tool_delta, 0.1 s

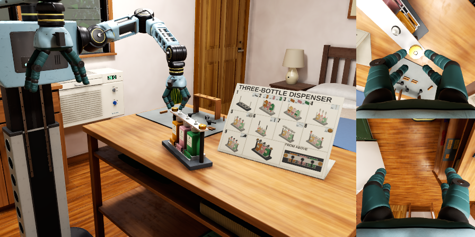R -299 165 805, 0 100 0, 74 0 67, 112, tips 19 -66 131, 19 66 131, -19 66 131, -19 -66 131. L -5 375 1349, 0 100 0, -95 0 31, 33, tips 18 24 131, 19 -25 131, -19 -24 131, -19 24 131. Base. Camera 548, 0 31 95, 100 -1 0

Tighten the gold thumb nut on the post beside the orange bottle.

R500500500 L503511500500500429501t500501500i500500500m500500500r500500500 B500500500
